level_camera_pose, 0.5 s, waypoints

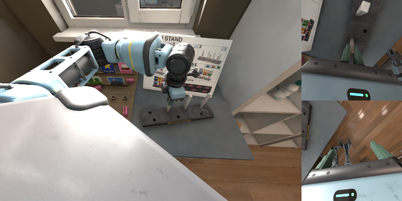R 362 195 -48, 0 100 1, 78 1 -62, 110. L 88 374 269, 1 100 1, 14 1 -99, 11. Base. Head 38 54. Camera 482, 0 81 59, 100 0 0
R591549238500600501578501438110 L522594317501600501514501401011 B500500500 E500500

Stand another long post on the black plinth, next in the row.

L522594317501600501514500401028
